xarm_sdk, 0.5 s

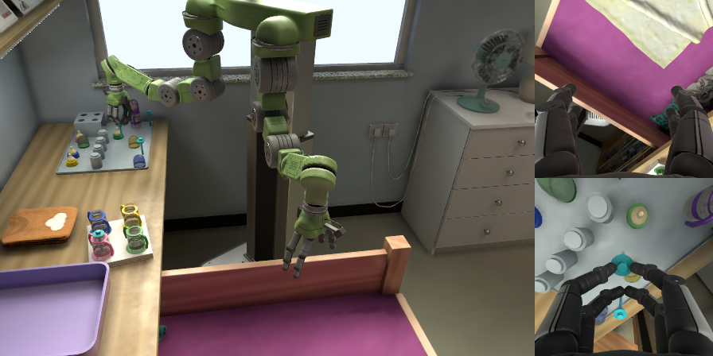R 268 -616 124, 0 0 -100, -96 -29 0, 17, tips 19 -17 147, 18 16 146, -18 7 143, -18 -7 142. L 253 568 194, 0 0 -100, 99 13 0, 126, tips 18 74 147, 18 -74 147, -18 -74 147, -18 74 147. Base. Camera 889 1141 977, -54 -64 -54, -78 63 3
right.set_servo_cartesian([268.3, -616.3, 124.0, 179.9, 0.1, -73.1])
right.set_gripper_position(116)
right.move_thumb(18.7, -17.0, 146.6)
right.move_index(18.4, 16.2, 146.2)
right.move_middle(-18.4, 7.3, 142.6)
right.move_ring(-18.4, -6.6, 142.3)
left.set_servo_cartesian([253.2, 568.0, 194.3, -180.0, -0.1, 97.5])
left.set_gripper_position(850)
left.move_thumb(18.4, 74.0, 146.6)
left.move_index(18.4, -74.1, 146.5)
left.move_middle(-18.4, -74.1, 146.5)
left.move_ring(-18.4, 74.1, 146.5)
base.move(0.0, 0.0, 0.0)

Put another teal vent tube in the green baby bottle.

right.set_servo_cartesian([312.9, -580.5, 179.8, 180.0, 0.1, -73.1])
right.set_gripper_position(18)
right.move_thumb(18.6, -8.2, 143.5)
right.move_index(18.4, 4.0, 141.4)
right.move_middle(-18.4, 5.6, 142.0)
right.move_ring(-18.4, -4.8, 141.6)
left.set_servo_cartesian([253.1, 568.2, 194.2, -180.0, 0.0, 97.5])
base.move(0.1, -0.1, 0.0)
